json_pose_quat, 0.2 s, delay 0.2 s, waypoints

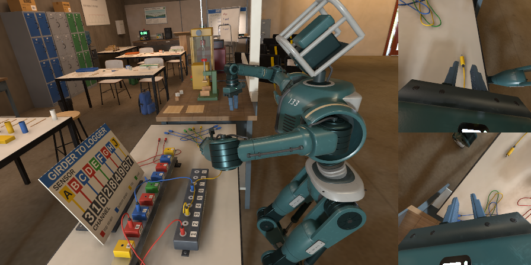R 322 -390 219, -6 6 -100, 61 79 1, 29. L 393 -118 73, -17 -75 -64, -98 21 1, 29. Base. Camera 334 893 672, 13 -90 -42, -99 -12 -6
{"right": {"position": [0.322, -0.390, 0.219], "rotation": [0.039, -0.321, -0.946, -0.016], "gripper": 0.029}, "left": {"position": [0.393, -0.118, 0.073], "rotation": [0.331, 0.569, -0.705, 0.263], "gripper": 0.029}, "base": [0.000, 0.000, 0.000]}

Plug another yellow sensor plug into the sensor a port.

{"right": {"position": [0.318, -0.408, 0.219], "rotation": [0.051, -0.342, -0.938, -0.013]}, "left": {"position": [0.394, -0.120, 0.063], "rotation": [0.329, 0.569, -0.704, 0.267]}}
